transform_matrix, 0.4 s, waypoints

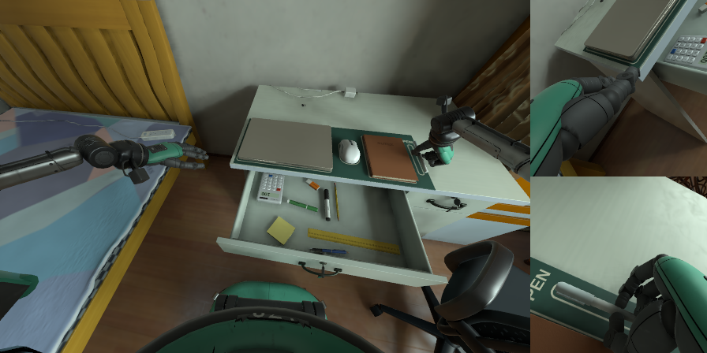R 622 -526 765, 29 16 -94, -14 -97 -21, 0, tips 19 36 106, 20 55 107, 7 45 63, -11 43 56, -22 42 51. L 465 285 819, 8 -5 -100, -82 57 -10, 27, tips 69 -87 87, 32 -125 114, 6 -134 119, -20 -126 113, -44 -106 98. Base. Head 4 46. Camera 144 5 1262, 58 5 -81, 7 -100 -1
right matrix: 0.948 -0.137 0.288 0.622 -0.190 -0.968 0.164 -0.526 0.256 -0.210 -0.944 0.765; gripper: 0.000; thumb: 0.019 0.036 0.106; index: 0.020 0.055 0.107; middle: 0.007 0.045 0.063; ring: -0.011 0.043 0.056; little: -0.022 0.042 0.051
left matrix: -0.569 -0.818 0.079 0.465 -0.822 0.567 -0.054 0.285 0.000 -0.096 -0.995 0.819; gripper: 0.027; thumb: 0.069 -0.087 0.087; index: 0.032 -0.125 0.114; middle: 0.006 -0.134 0.119; ring: -0.020 -0.126 0.113; little: -0.044 -0.106 0.098
base: 0.000 0.000 0.000
head: 0.067 0.795

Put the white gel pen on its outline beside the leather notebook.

right matrix: 0.944 -0.156 0.291 0.623 -0.208 -0.965 0.158 -0.526 0.256 -0.210 -0.944 0.756; thumb: 0.020 0.041 0.104; index: 0.020 0.050 0.104; ring: -0.011 0.043 0.055
left matrix: -0.569 -0.818 0.078 0.465 -0.822 0.567 -0.054 0.285 0.000 -0.095 -0.995 0.819; index: 0.032 -0.128 0.110; little: -0.045 -0.106 0.098
